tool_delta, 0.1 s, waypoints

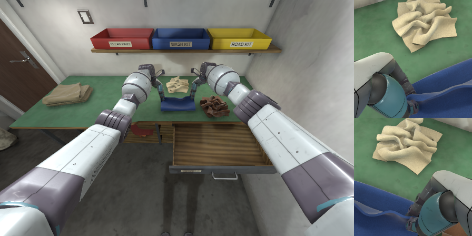R 120 602 759, -27 86 -43, -3 44 90, 0, tips 21 48 154, 29 63 155, 6 60 154. L -111 606 745, 30 86 -41, 3 -44 -90, 0, tips 19 -48 152, 25 -66 154, 5 -63 153. Base. Head 0 49. Camera 1464, 0 75 66, 100 0 0

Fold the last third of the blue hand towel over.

R499507504501499501501t505535485i499475489m500492495 L498495503500500499500t506470487i504522490m502509496 B501500500 E503499
